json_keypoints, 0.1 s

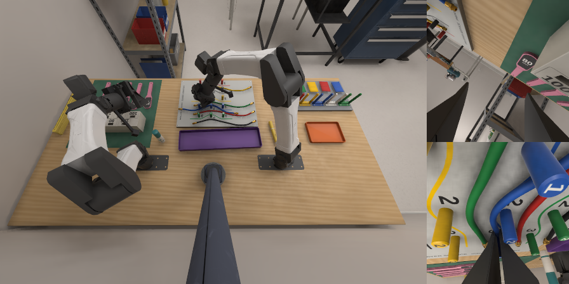R 348 46 14, -19 52 -83, -94 -35 0, 5. L 292 321 99, 80 -24 -55, 1 92 -38, 75. Camera -102 0 609, 39 0 -92, 0 -100 0
{"right": {"points": [371.8, -16.1, 113.4, 360.3, 50.6, 13.5, 336.6, 41.8, 13.6]}, "left": {"points": [196.0, 350.2, 165.7, 292.2, 364.9, 80.9, 290.9, 277.2, 117.4]}}

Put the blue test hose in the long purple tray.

{"right": {"points": [371.7, -16.0, 113.5, 357.8, 49.7, 13.6, 339.1, 42.7, 13.6]}}
